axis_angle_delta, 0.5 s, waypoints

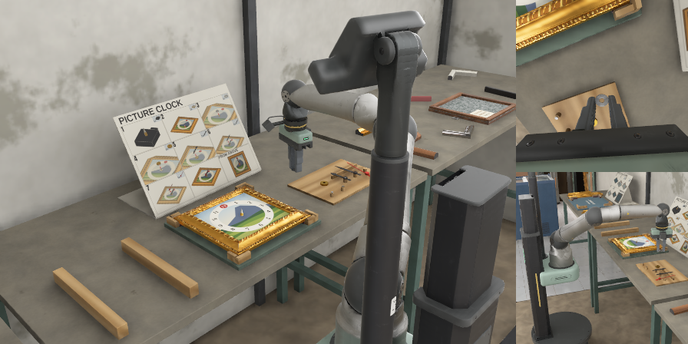R 550 -340 77, 0 -1 -100, 96 -27 0, 20. Base. Camera -457 782 764, 65 -63 -42, -70 -71 -3

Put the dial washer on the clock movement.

position: -2.8 19.0 0.8; rotation: 0.99 0.12 -0.04 0.3; gripper: 1.6
base: 0.0 0.0 0.0
